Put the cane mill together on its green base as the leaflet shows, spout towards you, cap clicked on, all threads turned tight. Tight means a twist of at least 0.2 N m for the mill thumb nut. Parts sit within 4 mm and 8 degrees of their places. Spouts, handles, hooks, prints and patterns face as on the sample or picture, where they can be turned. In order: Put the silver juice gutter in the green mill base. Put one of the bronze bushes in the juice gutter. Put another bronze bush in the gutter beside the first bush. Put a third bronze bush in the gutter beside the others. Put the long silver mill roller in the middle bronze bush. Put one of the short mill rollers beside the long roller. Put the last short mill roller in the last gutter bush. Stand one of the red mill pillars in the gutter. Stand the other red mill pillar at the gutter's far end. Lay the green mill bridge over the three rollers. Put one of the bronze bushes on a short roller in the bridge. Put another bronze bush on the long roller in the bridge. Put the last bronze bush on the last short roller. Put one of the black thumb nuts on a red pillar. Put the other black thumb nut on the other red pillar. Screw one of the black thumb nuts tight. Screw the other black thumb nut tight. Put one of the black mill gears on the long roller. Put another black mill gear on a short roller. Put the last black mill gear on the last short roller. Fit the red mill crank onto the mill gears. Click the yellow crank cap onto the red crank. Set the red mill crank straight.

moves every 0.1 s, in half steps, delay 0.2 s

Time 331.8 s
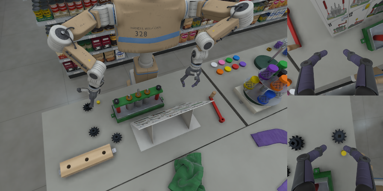C557 R417715374462592491476499597045t500469645i500530646e409613394 L583698398501598481400500493042t500530646i500471647e623598432

R489506506
R499498503
L499498503
hold
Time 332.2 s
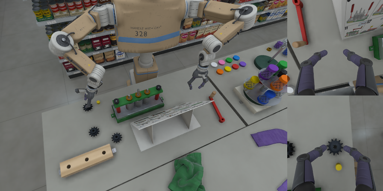C557 R411719375457589486470500595045t500469645i500530646e408616394 L590699397503598481401499483042t500530646i500471647e627601434

hold
hold
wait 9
R498520501
R496540502e504536498
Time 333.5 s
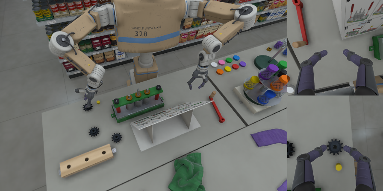C557 R411719375457589486470500595045t500469645i500530646e408616394 L590699397503598481401500483042t500530646i500471647e627601434

R496546502e503548501 L501498502
R499538503e503538501
R501522502e506522499
hold
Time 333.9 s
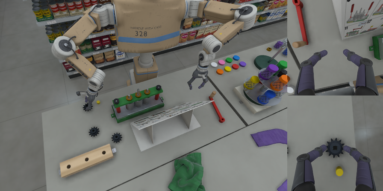C557 R411728375457589487470500596045t500469645i500530646e409624394 L590699397503598481401500483042t500530646i500471647e627601434

hold
R500496504
hold
Rt500505500i500494500
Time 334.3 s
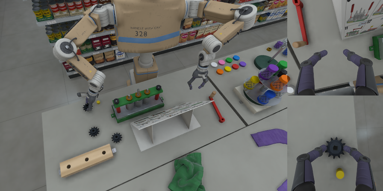C557 R411729375457589486470500595045t500469645i500530646e409625394 L590699397503598481401500483042t500530646i500471647e627601434

Rt500511500i500488500
Rt500511500i500488500
Rt500504501i500497500
Rt500502499i500494498
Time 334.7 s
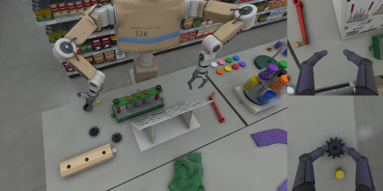C557 R411729375457589486470500595031t500477646i500524647e409625394 L590699397503598481401500483042t500530646i500471647e627601434

Rt500506497i500488495
Rt500507497i500486495
Rt500503499i500492497
Rt500502499i500494498
hold
Rt500503499
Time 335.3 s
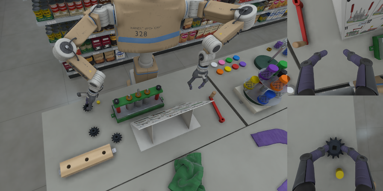C557 R411729375457589486470500595031t500476645i500523647e409625394 L590699397503598481401500483042t500530646i500471647e627601434

R501492502t500505499i500493498 Lt500495500i500505500
R504466498500492500500
R508436493500484500500 Lt500498500i500501500
R522414486500472500500i500493498 Lt500493498i500510497
R536408478502464499500t500503500i500494499 Lt500499500i500501500
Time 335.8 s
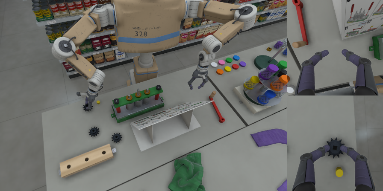C557 R411723374458589484465500594022t500480645i500518645e407621394 L590699397503598481401500483034t500526646i500475646e627601434

R550406470503460496500t500501502i500500502 Lt500494499i500509498
R557412471504460495500t500502501i500500502 Lt500502501i500497501
R564416476504460495500t500503501i500499502e521436500
R572418481504460495500t500505500i500496500e531426499
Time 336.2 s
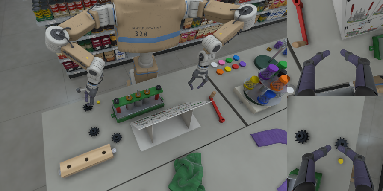C557 R421705368466591475441500581018t500482646i500516646e405609396 L590699397503598481401500483024t500521645i500481645e627601434

R559436491504468498500i500495500e527446499
R530466497t500505500i500495500
Rt500505500i500496500
Rt500505500i500495500
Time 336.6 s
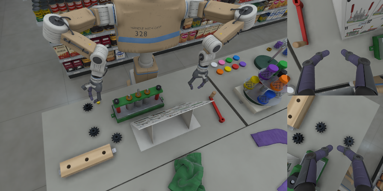C557 R432692365473592470425499566006t500488646i500510647e409598396 L591699397503598481401500483031t500524646i500477646e627601434

R499498503500500500500t500497500i500504500
R489512508504496498500t500483500i500517500
R473530513506492494500t500479500i500522500
R451552520507488492500
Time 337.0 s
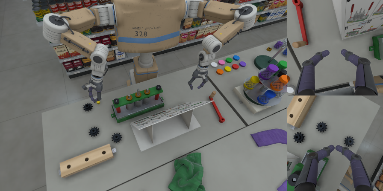C557 R432693366474592471425499566013t500485646i500513647e408599397 L590699397503598481401500483031t500524646i500477646e627601434

R443564524507488492500
R438574529510486492500e424568548
R438574529510486492500e424580557
R445564525510488492500e438568557
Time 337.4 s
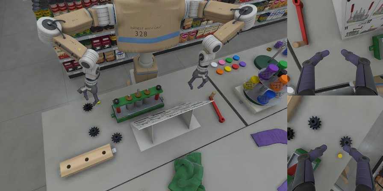C557 R421706370481595475419499559044t500469646i500530647e394609404 L590699397503598481401500483031t500524646i500477646e627601435

R453552523508488493500
R474530514504492495500
R490510508
hold
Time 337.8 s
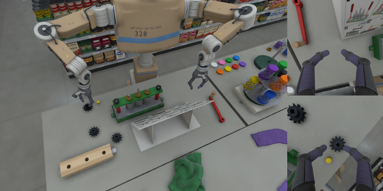C557 R411718374487597479415500553045t500469646i500530647e384619414 L590699397503598481401500483031t500524646i500477646e627601435

hold
hold
hold
hold
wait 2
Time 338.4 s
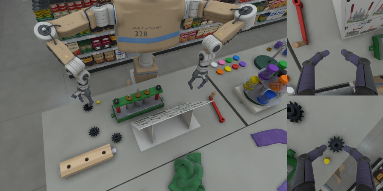C557 R411718374487597479415500553045t500469646i500530647e384619414 L590699397503598481401500483031t500524646i500477646e627601434

R498512505
R496526509
R496534509e504524498
R498534505500498500500
R499530503
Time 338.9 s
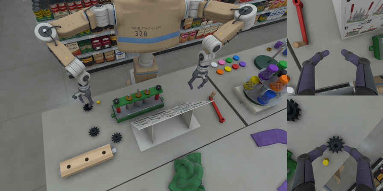C557 R411723375487597479415500553045t500469646i500530647e384622414 L590699397503598481401500483031t500524646i500477646e627601434

R501522502
hold
R502500504
hold
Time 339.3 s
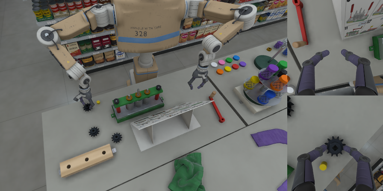C557 R411728375487597480415500552045t500469646i500530647e385624413 L590699397503598481401500483031t500524646i500477646e627601434

hold
Rt500512500i500488500
hold
Rt500511500i500488500
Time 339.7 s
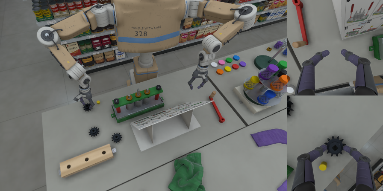C557 R411728375487597479415500552033t500476646i500525647e385624413 L590699397503598481401500483031t500524646i500477646e627601434

Rt500505498i500492497
Rt500512495i500480492
Rt500520490i500469485
Rt500520491
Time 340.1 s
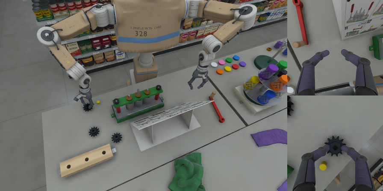C557 R411728375487597480415500552027t500478646i500522646e385624413 L590699397503598481401500483031t500524646i500477646e627601434

Rt500521491i500470487
hold
Rt500518493i500473489
Rt500512496i500482494
Rt500509497i500486496
hold
Ri500486496
hold
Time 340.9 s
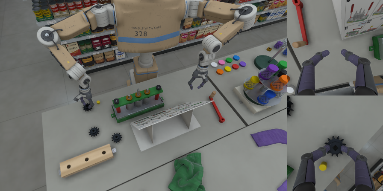C557 R411728375487597479415500552027t500479646i500522646e385624413 L590699397503598481401500483031t500524646i500477646e627601434

hold
R502492504
R502486504
R503480501
R503478501
R501484502t500511497i500484495
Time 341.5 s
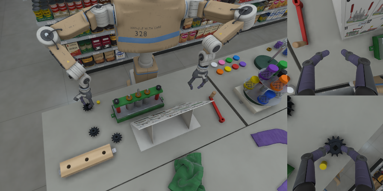C557 R411726375488597479415500552027t500479646i500522646e384624414 L590699397503598481401500483031t500524646i500477646e627601434

R500490504t500513495i500481493
Rt500515495i500478492
Rt500517493i500475490
Rt500520492i500470487
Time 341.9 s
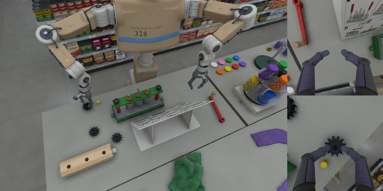C557 R411725375487597479415500552026t500479646i500522646e384623414 L590699397503598481401500483031t500524646i500477646e627601434

Rt500521491i500469486
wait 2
R506464503
R515430503
R533408507
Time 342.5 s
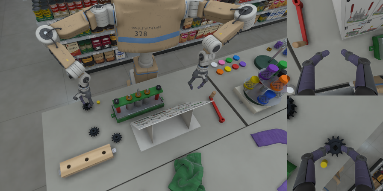C557 R411723375488597479415500552026t500479646i500521646e384622415 L590699397503598481401500483031t500524646i500477646e627601434

R553402510
R574408514503500501500e540452453
R590418515503502501500e562434434
R597430515e584418429
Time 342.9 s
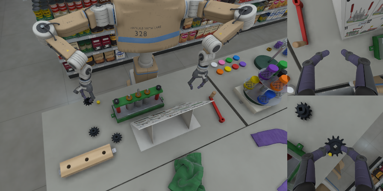C557 R421705377488597479415501552026t500480646i500521646e386615412 L590699397503598481401500483031t500524646i500477646e627601434

R600434516503504501500e597414436
R600436516e604418448
R603436514e608422459
R604438511e611422474
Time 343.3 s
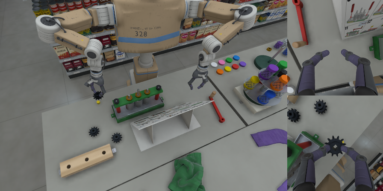C557 R440692379487597481416500554026t500480646i500521646e404599399 L590699397503598481401500483031t500524646i500477646e627601434

R603438510502498499500e608426489
R604436507502496499500e601438497
R604436503500494500500e594454501
R602440499500492500500e590462506
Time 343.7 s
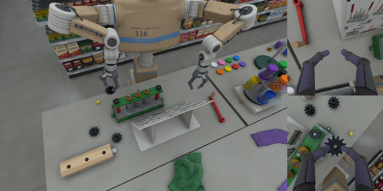C557 R461680381487597481415499553026t500480646i500521646e425584396 L590699397503598481401500483031t500524646i500477646e626601434

R603444496500490500500e595454519
R608450493500486500500e598460524
R604460491498484501500e593478520
R589486492498482501500e578502510
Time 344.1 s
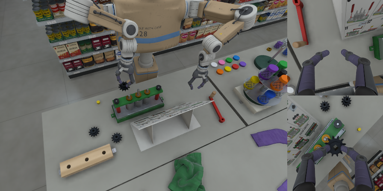C557 R486668380488597480411498545026t500480646i500521646e445575400 L591699397503598481401500483031t500524646i500477646e626601434

R571508493497482499500e566516500
R538514495e537516496
R511504499499496498500e512506498
hold
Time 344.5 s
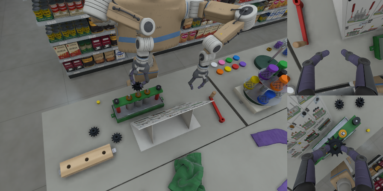C557 R499669378489597478407498537026t500480646i500521646e458576401 L591699397503598481401500483031t500524646i500477646e627601434

R495496503
hold
hold
hold
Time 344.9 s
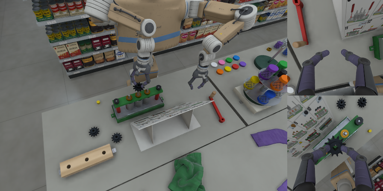C557 R498669378490597478407498536026t500480646i500521646e458576401 L591699397503598481401500483031t500524646i500477646e627601434

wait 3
R495498503
R492498502
hold
hold
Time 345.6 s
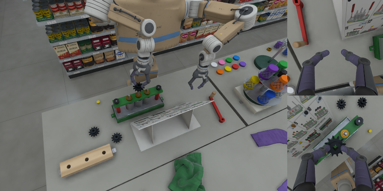C557 R498670378490597478407498537026t500480646i500521646e457576401 L591699397503598481401500483031t500524646i500477646e627601434

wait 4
R497502504
R499506503
R499506503
R499504503
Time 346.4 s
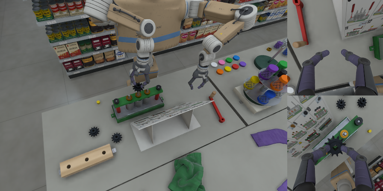C557 R498670378489597478407498537026t500480646i500521646e458577400 L591699397503598481401500483031t500524646i500477646e627601434

R497504504
R496508502
R496518502
R496528502
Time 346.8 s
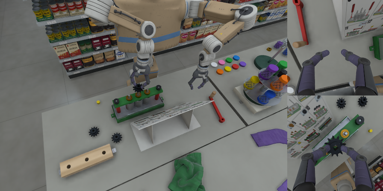C557 R498672378489597478407498537026t500480646i500521646e458578400 L591699397503598481401500483031t500524646i500477646e627601434

R497522504
hold
hold
hold
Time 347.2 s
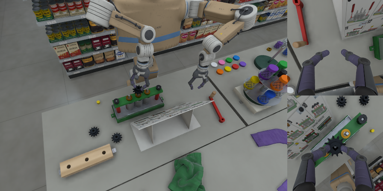C557 R498677378489597478407498537026t500480646i500521646e459581398 L591699397503598481401500483031t500524646i500477646e627601434

hold
hold
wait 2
R498520501
R498542501499500498500
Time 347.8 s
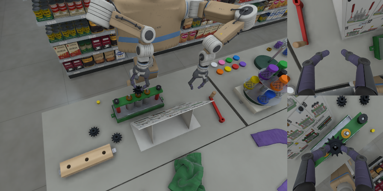C557 R498677378489597478407498537026t500480646i500521646e459580398 L591699397503598481401500483031t500524646i500477646e627601434

R497548504
R497538504
R497522504
hold
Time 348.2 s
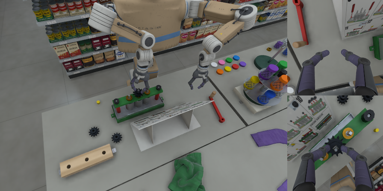C557 R498686378490597478407499537026t500480645i500521646e461586395 L591699397503598481401500483031t500524646i500477646e627601434

hold
R496498502t500516494i500476491
Rt500505499i500492498
Rt500499500i500501500
Rt500497500i500503500
Rt500495500i500505500
Rt500494500i500506500
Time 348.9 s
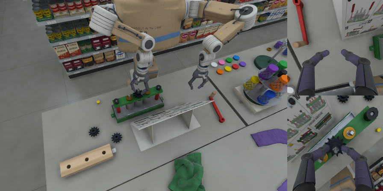C557 R498687378490597478407499537030t500477646i500524647e461587395 L591699397503598481401500483031t500524646i500477646e627601434

Ri500506500
Ri500502500
hold
hold
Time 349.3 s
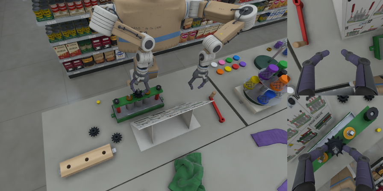C557 R498687378490597478407499537042t500471646i500529647e461587395 L591699397503598481401500483031t500524646i500477646e627601434

R493472495498496501500t500498500i500501500
R482448487496490502500
R458450466494482501500
R434470442492478502500t500499500
R420492429490478503500e428494494
